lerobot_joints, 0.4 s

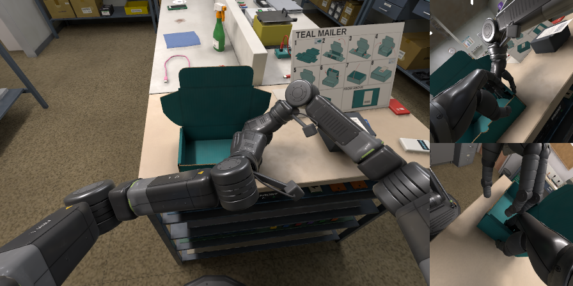R joints 57 30 -52 76 91 -84 -66, 492 -126 23, 0 0 -100, -17 99 0, 5, tips 15 39 123, 21 60 125, 4 58 124, -12 59 121, -28 57 109. L joints 49 8 -74 116 -4 -89 63, 422 -106 94, 39 -13 -91, -86 30 -41, 48, tips 15 -15 124, 21 -78 125, 4 -78 125, -12 -79 122, -27 -81 109. Torso joints 333. Base. Head 0 48. Camera 78 -2 542, 66 0 -76, 0 -100 0
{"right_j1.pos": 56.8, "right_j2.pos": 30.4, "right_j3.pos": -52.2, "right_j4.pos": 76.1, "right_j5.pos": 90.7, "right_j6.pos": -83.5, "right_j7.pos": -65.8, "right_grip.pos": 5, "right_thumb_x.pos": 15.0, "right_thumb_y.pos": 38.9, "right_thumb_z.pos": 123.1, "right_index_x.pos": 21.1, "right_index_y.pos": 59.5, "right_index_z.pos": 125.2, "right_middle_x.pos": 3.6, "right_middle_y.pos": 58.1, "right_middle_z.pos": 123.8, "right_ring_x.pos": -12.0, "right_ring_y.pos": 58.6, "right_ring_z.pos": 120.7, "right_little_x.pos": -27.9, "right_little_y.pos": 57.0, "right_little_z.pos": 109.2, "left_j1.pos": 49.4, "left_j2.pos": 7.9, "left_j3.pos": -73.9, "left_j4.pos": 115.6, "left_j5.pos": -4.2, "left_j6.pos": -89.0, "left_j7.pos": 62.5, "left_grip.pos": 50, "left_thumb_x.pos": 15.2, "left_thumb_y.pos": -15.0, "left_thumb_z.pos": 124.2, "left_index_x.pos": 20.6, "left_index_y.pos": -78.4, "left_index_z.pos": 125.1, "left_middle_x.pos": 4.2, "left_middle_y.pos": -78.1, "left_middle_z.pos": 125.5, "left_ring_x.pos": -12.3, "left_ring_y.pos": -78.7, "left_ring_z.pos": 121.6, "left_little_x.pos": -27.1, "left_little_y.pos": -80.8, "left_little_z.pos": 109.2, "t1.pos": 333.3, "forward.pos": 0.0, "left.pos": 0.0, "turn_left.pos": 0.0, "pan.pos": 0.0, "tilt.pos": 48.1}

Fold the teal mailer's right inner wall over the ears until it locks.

{"right_j1.pos": 56.8, "right_j2.pos": 30.4, "right_j3.pos": -52.2, "right_j4.pos": 75.9, "right_j5.pos": 90.7, "right_j6.pos": -83.5, "right_j7.pos": -66.1, "right_grip.pos": 0, "right_thumb_x.pos": 15.2, "right_thumb_y.pos": 46.5, "right_thumb_z.pos": 120.0, "right_index_x.pos": 20.5, "right_index_y.pos": 52.5, "right_index_z.pos": 122.6, "right_middle_x.pos": 3.9, "right_middle_y.pos": 55.0, "right_middle_z.pos": 122.6, "right_ring_x.pos": -12.0, "right_ring_y.pos": 58.5, "right_ring_z.pos": 120.6, "right_little_x.pos": -27.8, "right_little_y.pos": 56.9, "right_little_z.pos": 109.2, "left_j1.pos": 48.7, "left_j2.pos": 7.1, "left_j3.pos": -75.9, "left_j4.pos": 114.1, "left_j5.pos": -7.3, "left_j6.pos": -89.0, "left_j7.pos": 64.9, "left_grip.pos": 51, "left_thumb_x.pos": 15.3, "left_thumb_y.pos": -14.8, "left_thumb_z.pos": 123.8, "left_index_x.pos": 20.2, "left_index_y.pos": -77.7, "left_index_z.pos": 125.9, "left_middle_x.pos": 4.2, "left_middle_y.pos": -78.7, "left_middle_z.pos": 125.3, "left_ring_x.pos": -12.3, "left_ring_y.pos": -78.8, "left_ring_z.pos": 122.0, "left_little_x.pos": -26.9, "left_little_y.pos": -80.3, "left_little_z.pos": 109.1, "t1.pos": 333.5, "forward.pos": 0.0, "left.pos": -0.1, "turn_left.pos": 0.0, "pan.pos": 0.0, "tilt.pos": 48.1}
